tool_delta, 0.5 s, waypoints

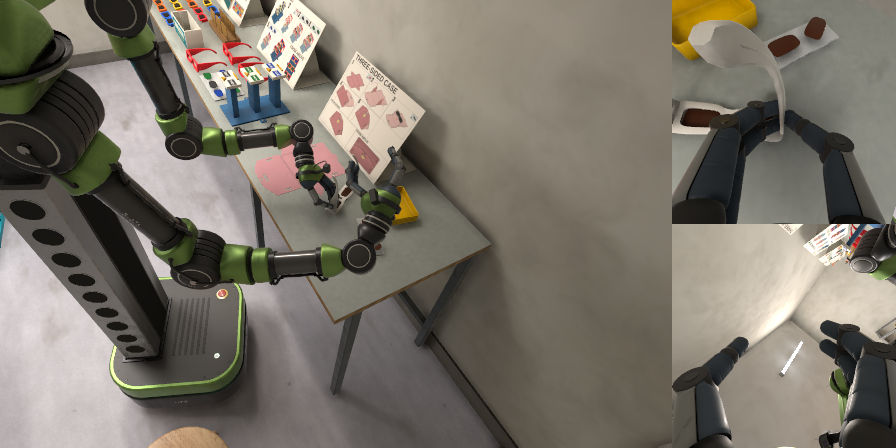R 134 590 700, -14 -21 97, -82 57 1, 79, tips 0 -49 145, 12 47 146, -12 47 146. L 58 906 853, 62 71 -34, -49 0 -87, 0, tips 0 6 145, 12 -10 146, -12 -9 147. Base. Camera 949, 6 76 65, 100 -8 0

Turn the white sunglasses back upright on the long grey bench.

R500500500500500500501t500500500i500501500m500500500 L543503459494506494500t500467477i500526486m500529483 B500500500
